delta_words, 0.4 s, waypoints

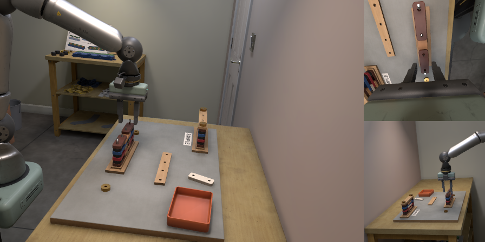R -142 375 894, 0 100 0, -100 0 7, 38. Base. Camera 501, 3 38 93, 100 -8 0

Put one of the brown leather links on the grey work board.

R down 21 tipaway 0 B500500500
